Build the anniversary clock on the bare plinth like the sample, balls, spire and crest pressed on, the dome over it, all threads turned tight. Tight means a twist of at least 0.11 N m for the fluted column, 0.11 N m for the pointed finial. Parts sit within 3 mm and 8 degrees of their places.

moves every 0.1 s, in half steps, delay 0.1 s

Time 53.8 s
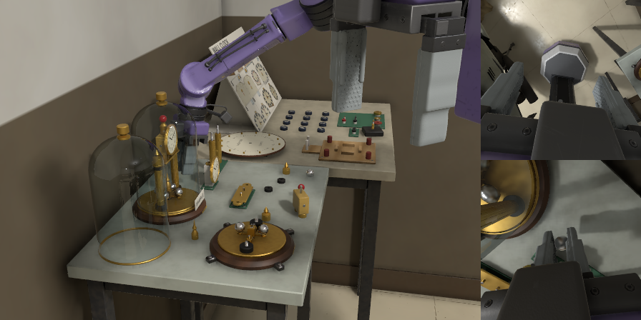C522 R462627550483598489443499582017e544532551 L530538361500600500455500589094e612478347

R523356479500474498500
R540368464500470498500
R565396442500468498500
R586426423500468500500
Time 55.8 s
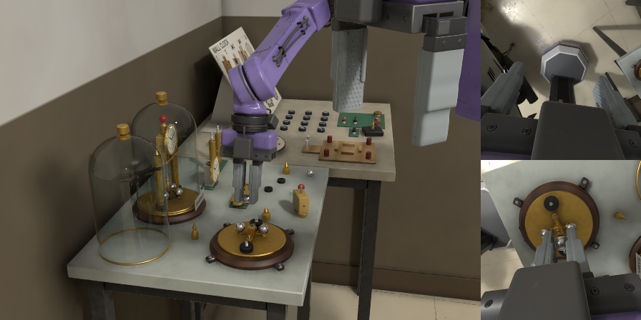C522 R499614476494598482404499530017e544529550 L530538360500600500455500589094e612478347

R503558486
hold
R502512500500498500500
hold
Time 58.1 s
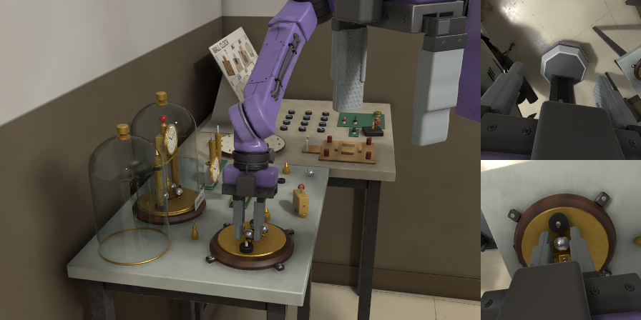C522 R500629471495598481402500522025e536529543 L530538360500600500455500589094e612478347

R514424531504500500508
R526440561506500500500
R539462590508500498500
R549486615508500498500
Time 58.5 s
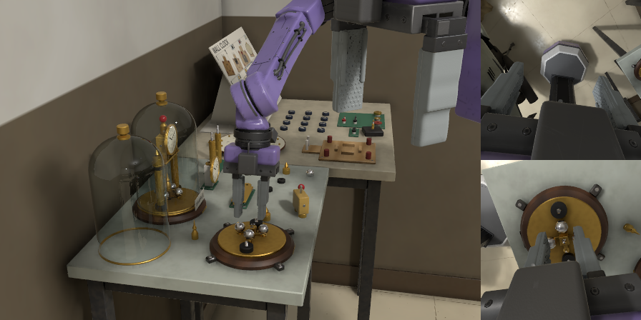C522 R501619474495598482402499522033e543528549 L530538360500600500455500589094e612478347

R556498629508500498500
R558506637508500498500e652564567
R560506641508500498500e659556553
R560508643508500498500e656542537
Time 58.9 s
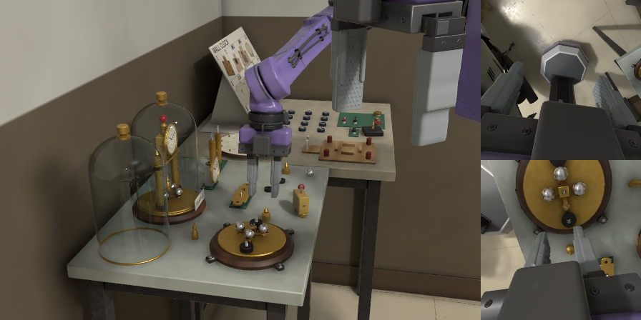C522 R509617492496599485402499522033e562538562 L530538361500600500455500589094e612478347

R561508645510500497500e654536523
R561508645510500497500
R561508645510500497500
R561508645510500497500
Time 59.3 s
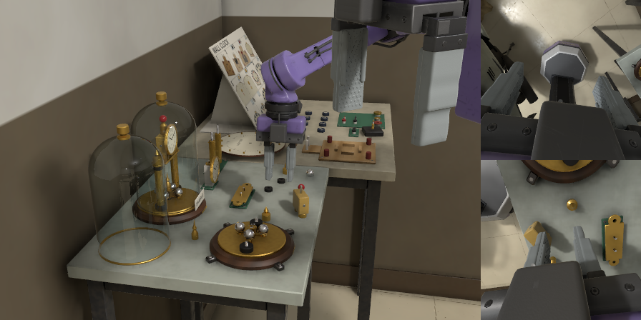C522 R518618513497599489402499522033e586544566 L530538360500600500455500589094e612478347

R561508645e623502487
R563508645508500498500e607484486
R562508643508500498500e587458489
R562508641510500497500e562428494
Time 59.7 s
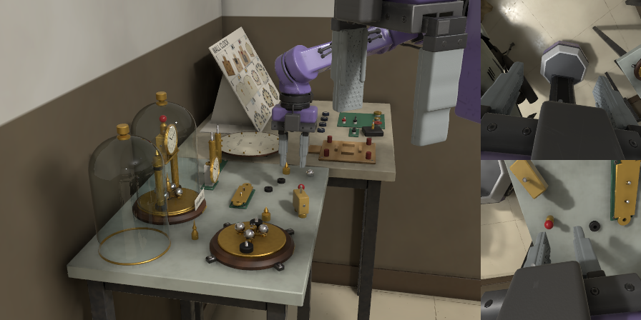C522 R527619535498600493402499522033e605545565 L530538360500600500455500589094e612478347

R558512637510500497500e540416498
R549526619510500497500e516416503
R538542596508500498500e494436506
R526556565e480464507
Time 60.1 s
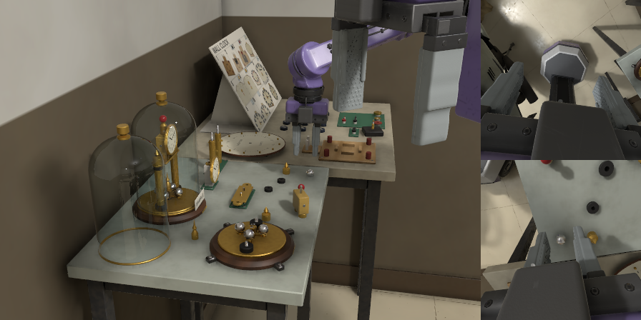C522 R536621555499600497402500522033e613534564 L530538361500600500455500589094e612478347

R514558537506500500500
R507546518504500500500
hold
hold
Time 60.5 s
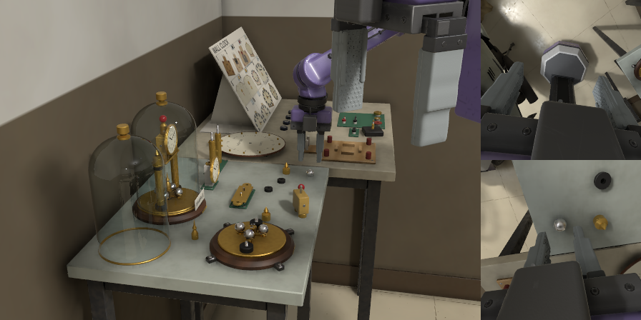C522 R539629563500600500402500521033e610530565 L530538361500600500455500589094e612478347

hold
hold
hold
R500516498
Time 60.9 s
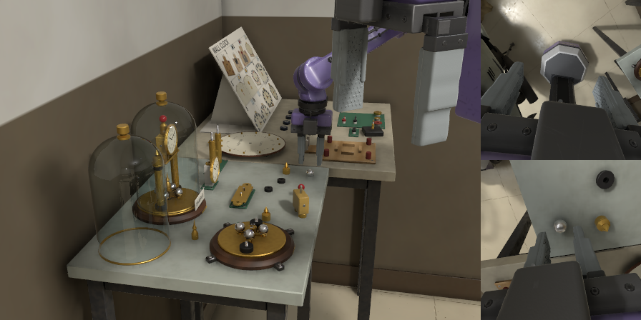C522 R539631564500600500402500521033e610530566 L530538360500600500455500589094e612478347

R500532498
R500542498
R500542500
R500530500
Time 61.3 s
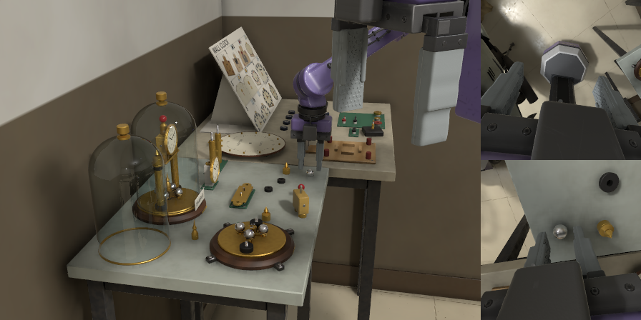C522 R539635563500600500402500522033e608532566 L530538361500600500455500589094e612478347

hold
hold
R502500500500500500467
hold
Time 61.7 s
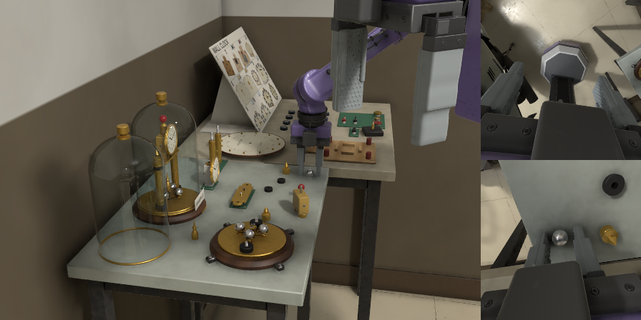C522 R539638564500600500402500522033e606533566 L530538361500600500455500589094e612478347

hold
hold
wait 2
R500478498
R498456496e520484497
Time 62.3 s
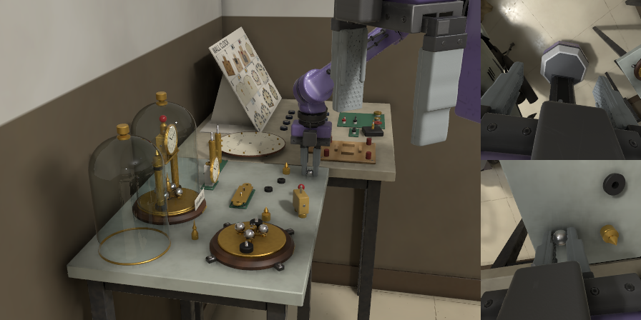C522 R539638564500600500402500522018e607533566 L530538361500600500455500589094e612478347

R493426484e524476495 Le500502498
R486412467e520470495
R472416436e500470500
R459434408e468482506
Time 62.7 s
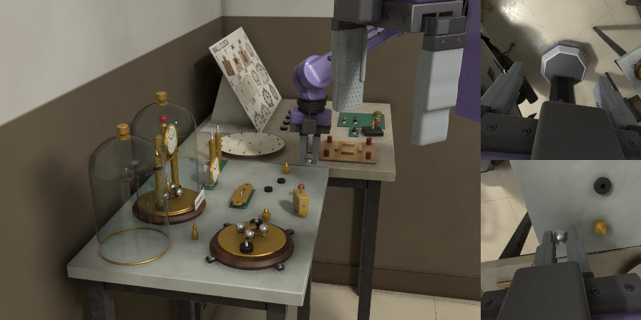C522 R538627561500600500402500522018e610530566 L530538361500600500455500589094e612478347

R449458385
R442476373
R440486365
R440490363
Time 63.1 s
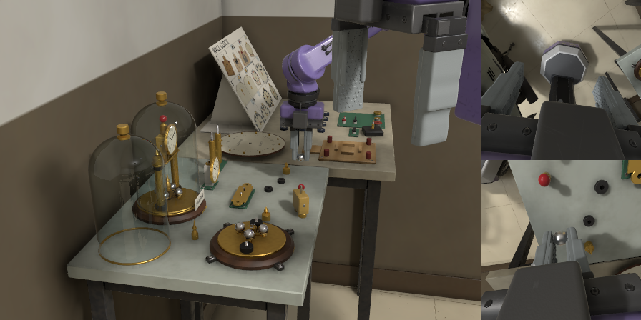C522 R530620544500600500402500522018e603527567 L530538361500600500455500589094e612479347

R440490363
R442490363
R440492363
R440492363
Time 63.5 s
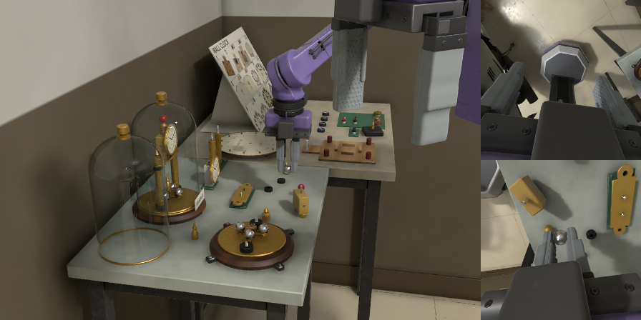C522 R521619524500600500402500522018e586529568 L530538361500600500455500589094e613479347

R440492363
R440490363
R440492365
R442496371
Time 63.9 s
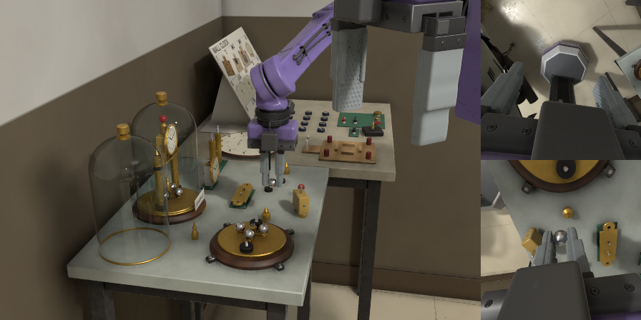C522 R512618503500600500402500522018e565532563 L530538361500600500455500589094e613479347

R453516389
R463534412
R477552443
R488556471
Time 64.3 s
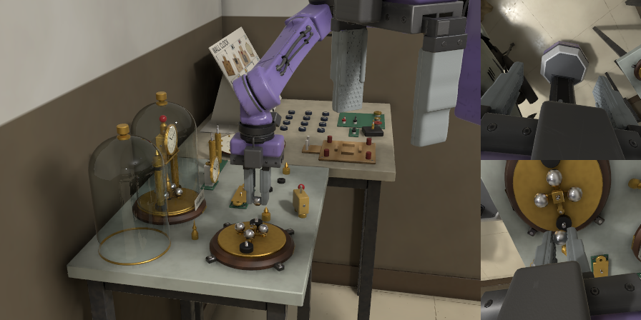C522 R504620487500600500402500522018e547534553 L530538360500600500455500589094e613479347

R495544488
hold
R500510500
hold
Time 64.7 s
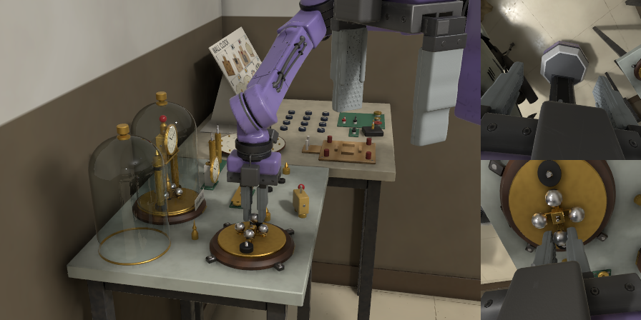C522 R503627484500600500402500522018e542536549 L530538361500600500455500589094e613479347

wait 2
R500504500
R498508500
R498514500
R500514500
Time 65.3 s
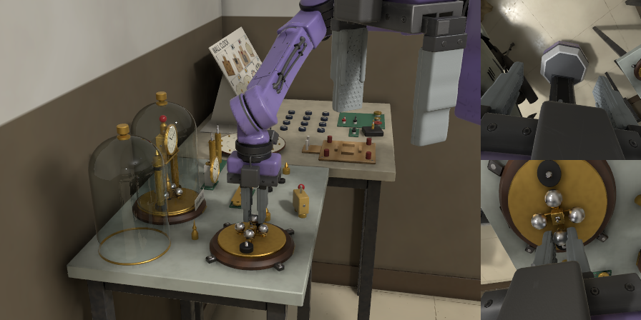C522 R503628484500600500402500522018e542536549 L530538361500600500455500589094e612479347

R500512500
hold
hold
hold
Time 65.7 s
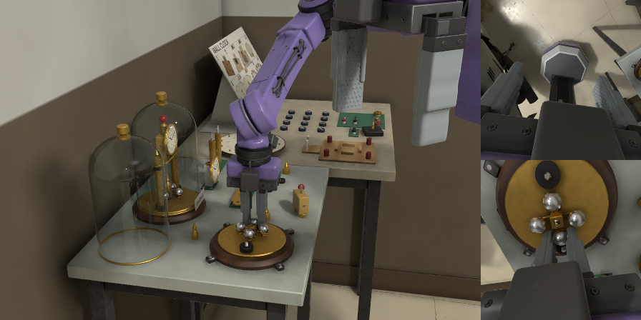C522 R503629484500600500402500521018e542537548 L530538360500600500455500589094e613479347

R502502500500500500510
R502502500500500500507
hold
hold
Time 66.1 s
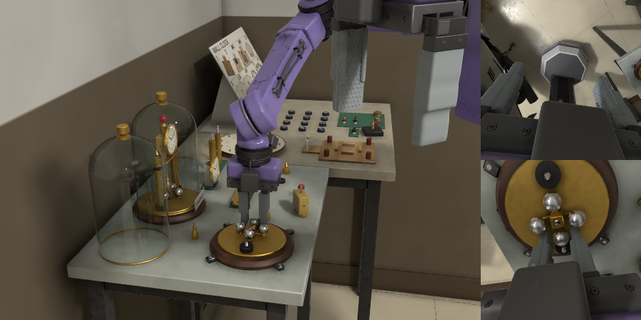C522 R503630484500600500402500522025e542537548 L530538360500600500455500589094e613479347

R500498500
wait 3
R500486500
R500472500
R500466496
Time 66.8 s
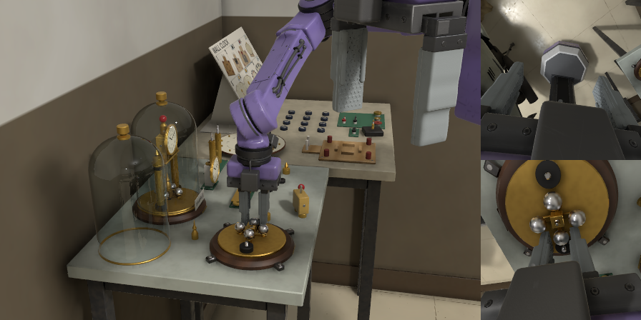C522 R503629484500600500402500521025e542537548 L530538360500600500455500589094e613479347

R500470494
hold
R498490496
hold
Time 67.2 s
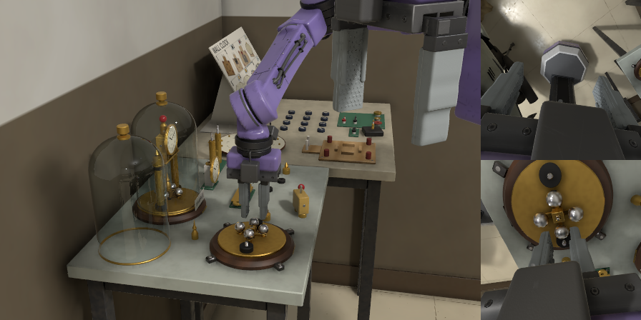C522 R503625483500600500402500522025e543536549 L530538360500600500455500589094e612479347

R500498498500500500475
R500500500
hold
hold
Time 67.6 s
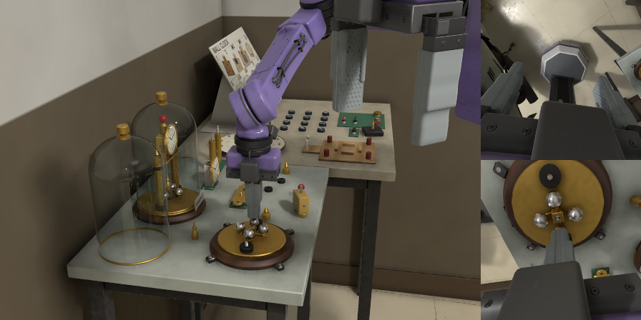C522 R503624483500600500402500522000e542535549 L530538361500600500455500589094e612479347

hold
R500508500
R500516500
R500522500
R500524500
R502526500
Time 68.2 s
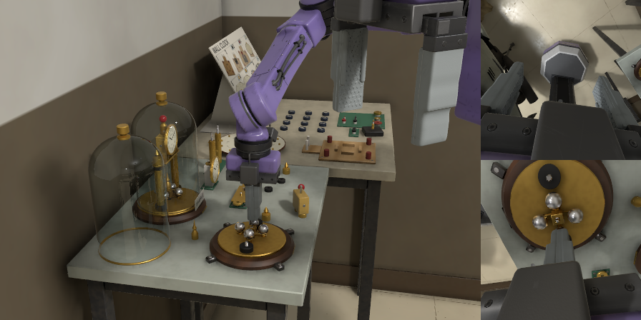C522 R503626483500600500402500522000e542536549 L530538361500600500455500589094e613479347

R502530500
R502530500
hold
hold
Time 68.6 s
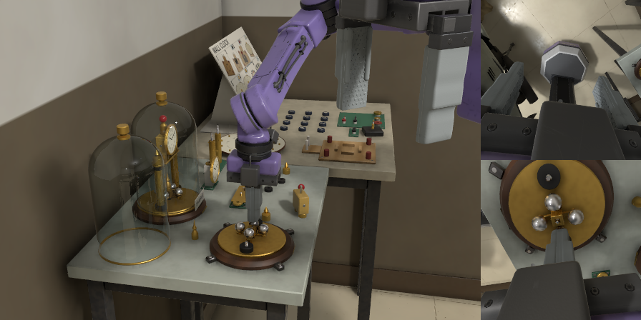C522 R503627483499600500402499522000e542536548 L531538361500600500455500589094e612479347

hold
hold
R500510498
R502494498
R504484494
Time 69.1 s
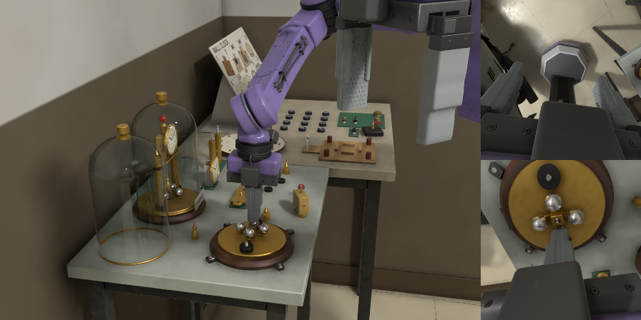C522 R503627483499600500402499522000e542536548 L531538361500600500455500589094e612479347

R509478487
R518478471
R528486460
R526500460
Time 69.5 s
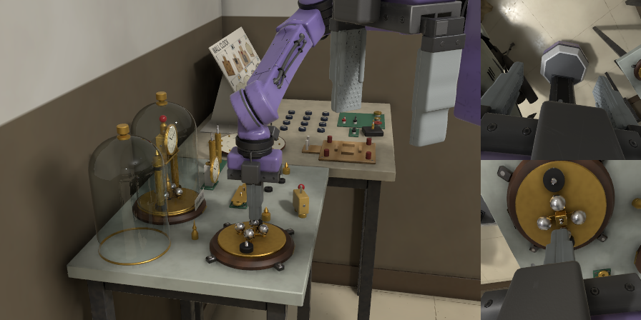C522 R504624481500600500402500522000e542535549 L530538360500600500455500589094e613479347

R518514469
R509524483
R506528492
R502530498
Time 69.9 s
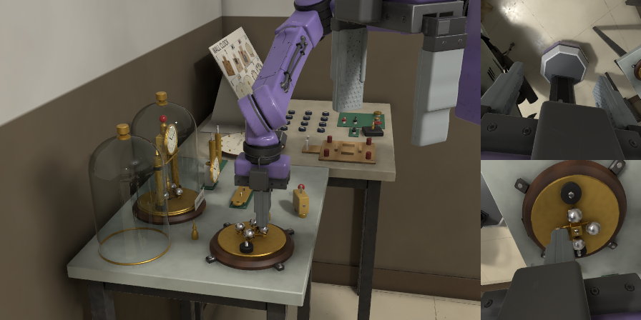C522 R507626476500600500402500521000e539536546 L530538360500600500455500589094e613479347

R502530500
R500532502
hold
R500528502
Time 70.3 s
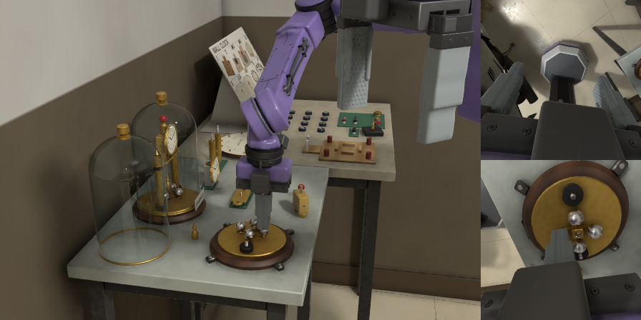C522 R507627476499600500402499522000e538536545 L531538360500600500455500589094e612479347

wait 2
R500510502
R500494502
R494484498
R488478493
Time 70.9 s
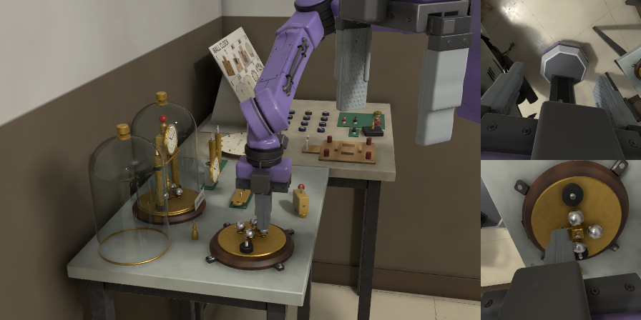C522 R507627476499600500402499522000e539536545 L530538360500600500455500589094e613479347

R473478484
R463484476
R463500476
R469514482
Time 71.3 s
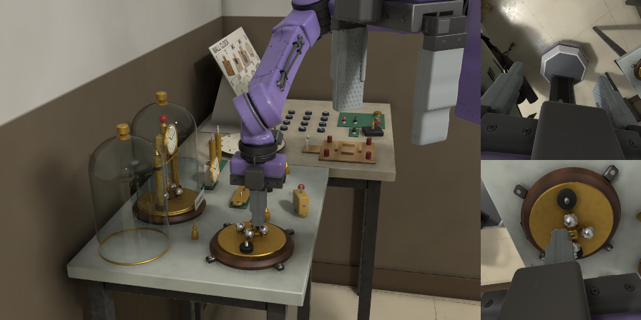C522 R504624474500600500402500522000e537535544 L530538361500600500455500589094e613479347

R483524489
R494528494
R498530500
R502530500
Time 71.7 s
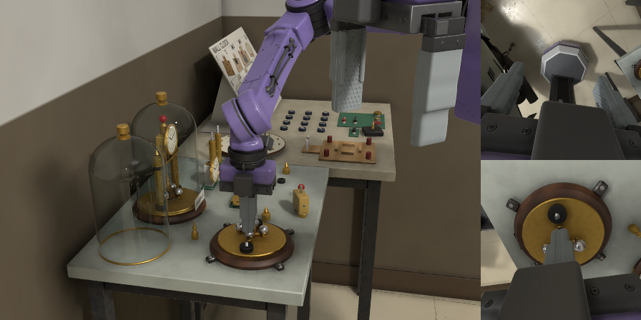C522 R500626472500600500402500522000e534536540 L530538360500600500455500589094e613479347

R500532502
R500530502
hold
hold
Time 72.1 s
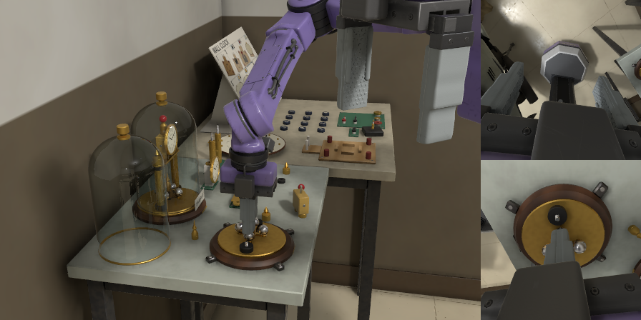C522 R500627472499600500402499522000e534536540 L531538361500600500455500589094e612479347

hold
R500510502e504508504
R500494504
R496484508
